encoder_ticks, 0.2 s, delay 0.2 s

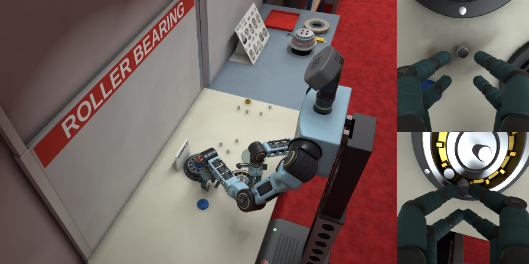R joints -9 -7 -45 103 -12 -101 111, 273 27 64, 0 0 -100, 36 -93 0, 9, tips 18 -12 130, 19 13 130, -19 6 128, -19 -5 127. L joints 29 14 -44 75 29 -89 81, 471 115 39, 0 0 -100, -72 -70 0, 28, tips 19 21 131, 19 -23 131, -19 -24 131, -19 22 131. Torso joints 882. Base. Camera 49 1047 1499, 31 -62 -72, -92 -40 -5
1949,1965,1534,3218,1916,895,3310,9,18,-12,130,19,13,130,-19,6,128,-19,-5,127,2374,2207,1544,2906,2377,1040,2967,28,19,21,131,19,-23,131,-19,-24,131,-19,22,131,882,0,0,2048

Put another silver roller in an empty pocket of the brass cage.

1946,1969,1537,3199,1918,920,3311,0,18,7,120,19,-18,112,-19,-16,114,-19,17,114,2373,2196,1539,2863,2370,1076,2956,0,19,12,131,19,-12,131,-19,-12,131,-19,12,131,882,0,0,2048
